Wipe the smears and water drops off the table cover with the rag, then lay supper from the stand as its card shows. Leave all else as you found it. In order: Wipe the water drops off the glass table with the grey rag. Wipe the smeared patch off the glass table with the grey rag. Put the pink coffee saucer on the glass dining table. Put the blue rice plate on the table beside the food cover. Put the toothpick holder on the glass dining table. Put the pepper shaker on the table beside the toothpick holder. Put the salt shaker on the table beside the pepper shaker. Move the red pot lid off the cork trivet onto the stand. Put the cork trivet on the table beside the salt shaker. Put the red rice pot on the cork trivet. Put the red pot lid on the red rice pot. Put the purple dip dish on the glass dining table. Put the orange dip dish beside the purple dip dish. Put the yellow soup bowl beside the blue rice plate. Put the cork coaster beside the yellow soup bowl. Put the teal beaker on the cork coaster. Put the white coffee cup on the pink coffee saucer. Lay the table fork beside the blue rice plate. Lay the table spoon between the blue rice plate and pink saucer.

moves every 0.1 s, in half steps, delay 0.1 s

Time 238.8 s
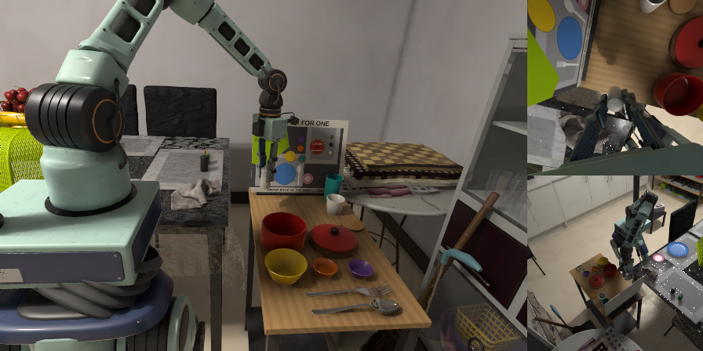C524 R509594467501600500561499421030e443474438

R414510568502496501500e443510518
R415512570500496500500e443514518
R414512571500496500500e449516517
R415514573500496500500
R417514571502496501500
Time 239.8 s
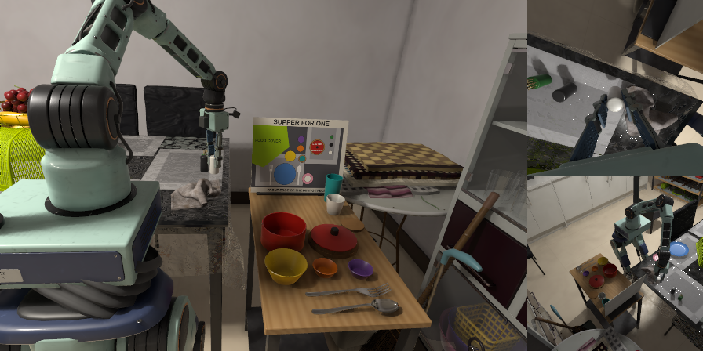C524 R462601506500600499567500425030e417484448

R441526552502496501500
R466534528
R487536510
R500532500
R503524500500500500518e496516507
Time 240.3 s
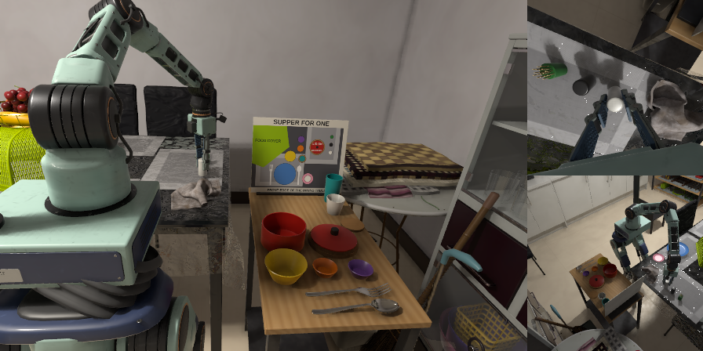C524 R449609517500600500568500427030e412493452

R500514500
hold
hold
hold
hold
R500470500
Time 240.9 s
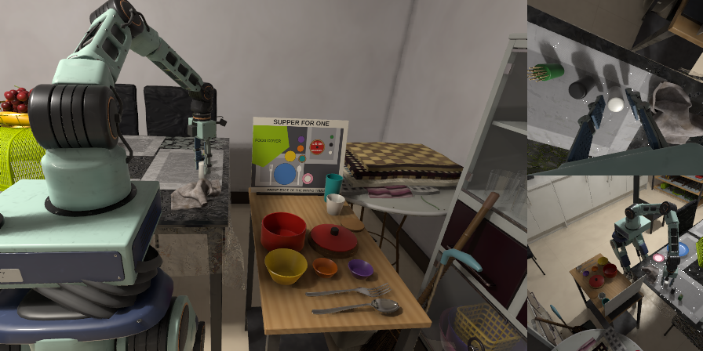C524 R449612517500600500568500427048e412495454

R504442498
R520434480
R539448460500502500500
R559466440
R570480426500502500496
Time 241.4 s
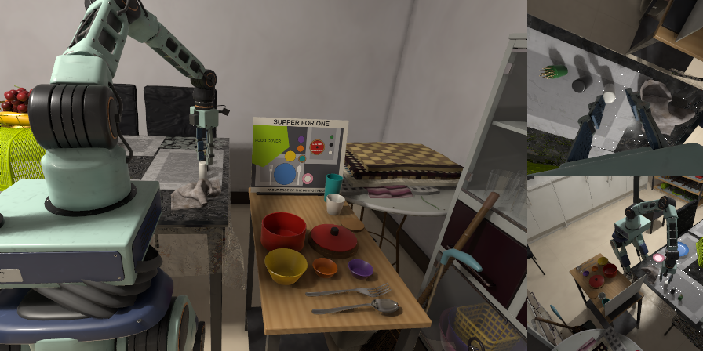C524 R454600513500600500568500427048e413486449

R577488421
R574488421499504502500e532470480
R574488421
R577490421
R580492424498502499500
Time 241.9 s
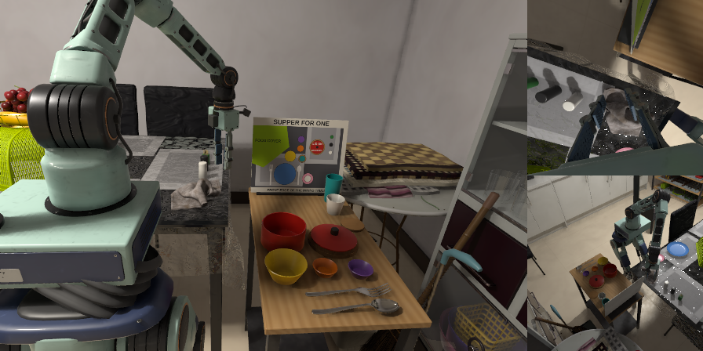C524 R473596492499600501566501425044e422475442

R582494425
R580496426498502499500
R583498426
R583500429500504500500
R584502432e553504493
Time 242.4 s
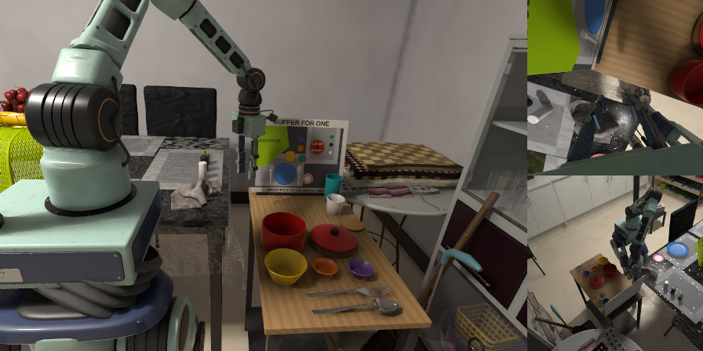C524 R496594471500600500565500424044e435471437

R586504432
R587504434498502499500
R588506433498504499500
R587508434500504500500
R589508434500504500500
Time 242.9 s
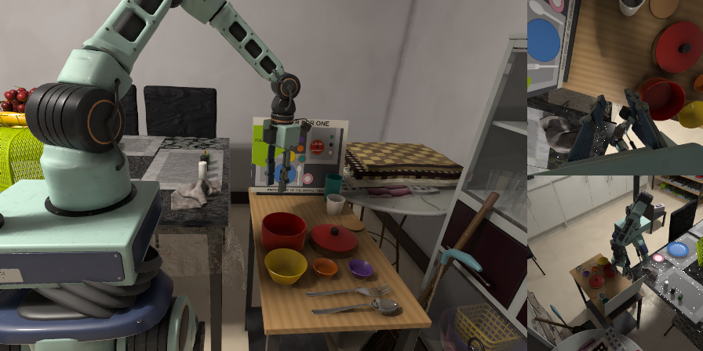C524 R519595453500600500563500422044e451473434

R590508437
R588510439498502499500
R588510439500504497500e564534486
R585510443501504498500e561534483
R578510448
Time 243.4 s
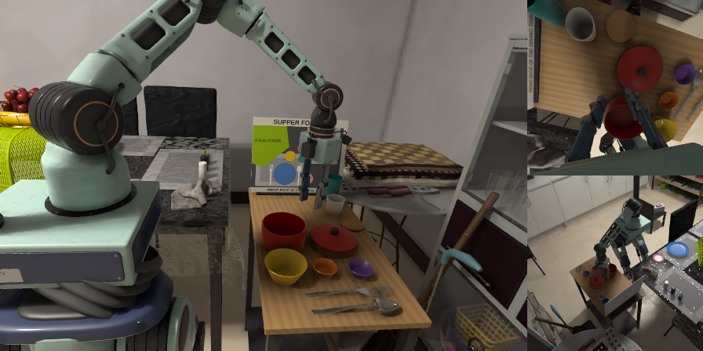C524 R543598435499600500561500420044e470480430

R562508458
R543506471
R519502487
R505500497
hold
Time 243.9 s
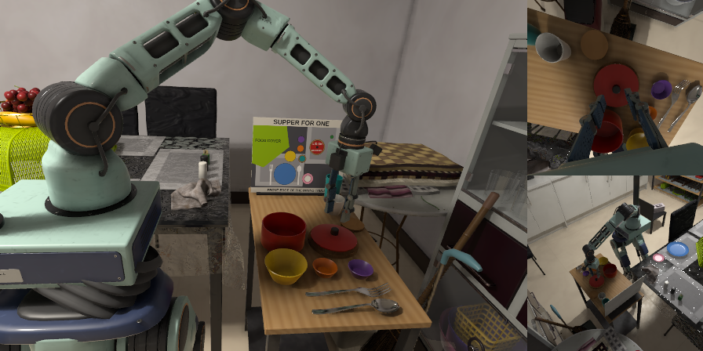C524 R558600425499600500560500420044e482486426

R500500500
hold
R500500500500502500500
hold
hold
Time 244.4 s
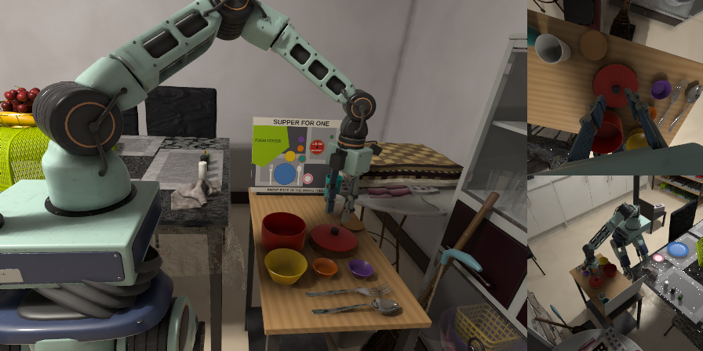C524 R558600425500600500560500420044e481486426

R500520500
R500538497
R500544497
R500538497
R500534500
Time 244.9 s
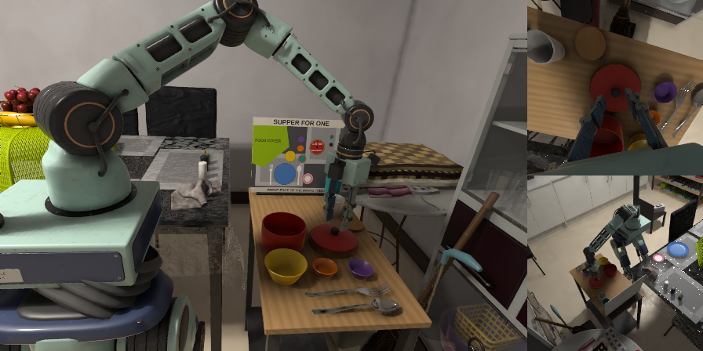C524 R558607425500600500559500419044e484489426

R500530500
R500518500
hold
hold
R500500500500500500465
hold
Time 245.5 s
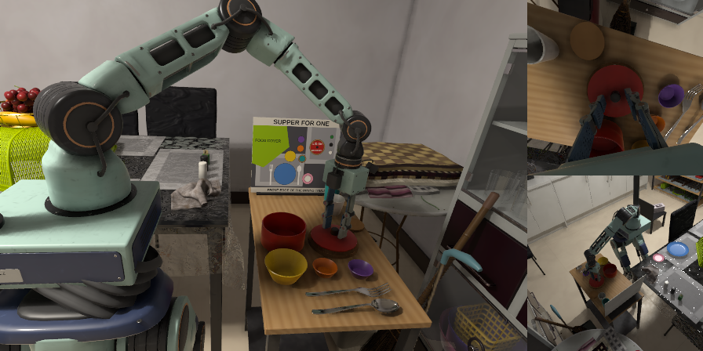C524 R558612425500600500559500419044e485493427

hold
hold
hold
hold
hold
